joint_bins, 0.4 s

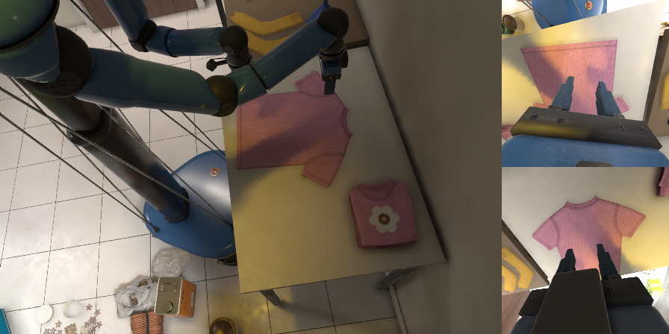R joints -22 34 69 0 -103 28, 592 -12 226, 0 0 -100, -10 -99 0, 43. L joints -29 -7 113 0 -107 7, 351 65 164, 0 0 -100, 38 93 0, 43. Torso joints 832. Base. Camera 407 -670 1108, -8 44 -89, 98 -13 -14

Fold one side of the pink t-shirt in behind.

123 132 122 128 130 133 109 118 132 123 127 129 134 108 128 128 128 128
